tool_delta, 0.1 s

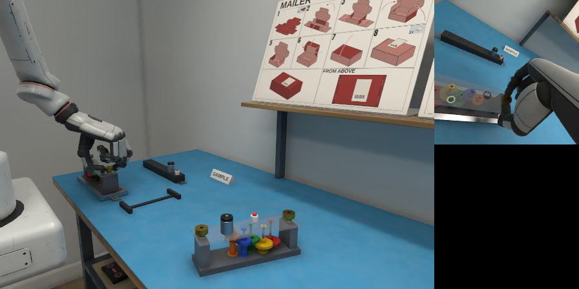R -315 287 875, 6 100 3, 95 -7 31, 6, tips 22 46 154, 27 85 157, 9 62 99, -14 58 89, -31 58 80. Base. Camera 361, 0 23 97, 100 1 0

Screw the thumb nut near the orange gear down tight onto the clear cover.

R500500500500500500503t502497500i498503500m500500500r500500500l501500500 B500500500
